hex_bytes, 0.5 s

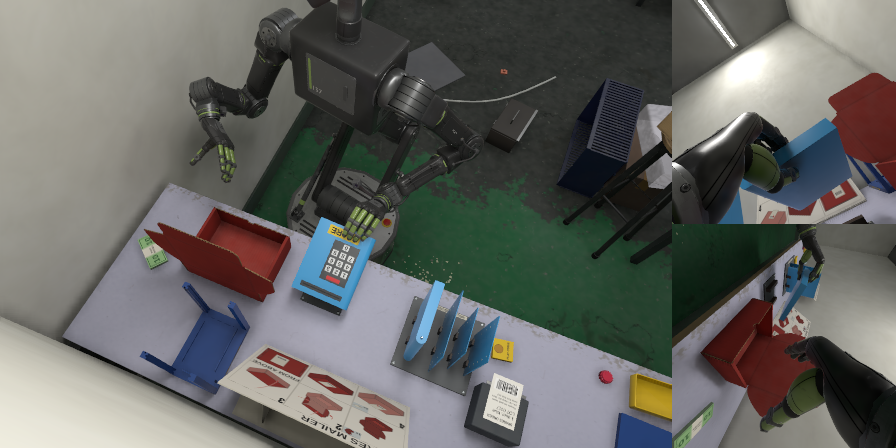R -342 1083 727, -41 48 -78, 89 0 -46, 96, tips 15 -12 123, 21 106 124, 4 106 125, -13 107 122, -28 104 102. L 44 1120 545, -56 18 -81, 9 98 15, 20, tips 16 -21 124, 21 -56 126, 4 -55 125, -12 -53 121, -27 -52 109. Base. Camera 1280, 1 89 46, 100 -1 0

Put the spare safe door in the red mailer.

80080080080080080000080080080080080080080080080080080080080080080087E7B08247F193F840F408007BC7E67FA8277EF80080F8007FB80E7F5800800800800800800
